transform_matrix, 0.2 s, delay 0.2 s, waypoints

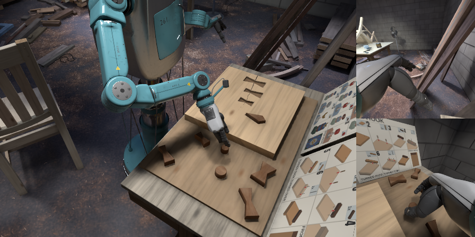R 494 -253 86, 47 22 -85, 42 -91 0, 31, tips 15 15 125, 15 79 126, 6 44 74. L 237 366 144, 55 32 -77, 37 -92 -12, 96, tips 15 12 123, 21 -106 124, 4 -106 125. Base. Camera 633 -878 793, -34 62 -70, 88 47 -1
right matrix: 0.776 0.418 0.473 0.494 0.356 -0.909 0.218 -0.253 0.521 -0.001 -0.854 0.086; gripper: 0.031; thumb: 0.015 0.015 0.125; index: 0.015 0.079 0.126; middle: 0.006 0.044 0.074
left matrix: 0.749 0.369 0.549 0.237 0.217 -0.921 0.323 0.366 0.626 -0.123 -0.770 0.144; gripper: 0.096; thumb: 0.015 0.012 0.123; index: 0.021 -0.106 0.124; middle: 0.004 -0.106 0.125
base: 0.000 0.000 0.000

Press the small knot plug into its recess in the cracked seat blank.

right matrix: 0.766 0.441 0.467 0.492 0.376 -0.897 0.230 -0.264 0.521 -0.001 -0.854 0.077; thumb: 0.016 0.014 0.124
left matrix: 0.749 0.370 0.549 0.237 0.217 -0.921 0.324 0.366 0.626 -0.123 -0.770 0.145
